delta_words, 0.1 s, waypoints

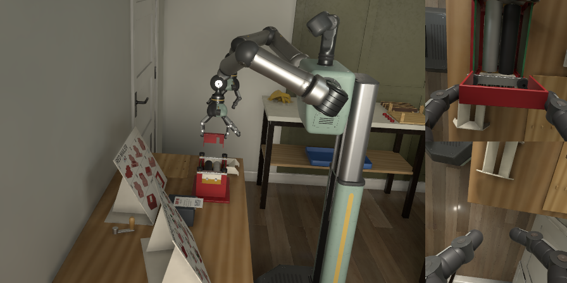R 116 600 2125, 0 100 0, -97 0 -22, 30, tips 0 -24 145, 23 103 129, 0 23 146, -23 103 129. L 51 663 1859, 0 99 -14, -100 0 3, 86, tips 0 60 143, 23 -103 129, 0 -44 147, -23 -104 128. Base. Camera 909, 2 35 94, 100 -6 0

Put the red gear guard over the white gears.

R down 2 away 5 tipaway 0 open 1t500500500i500500500m500500500r500500500 L away 5 tipaway 0 close 15t500489501i500499499m500520498r500501501 B500500500
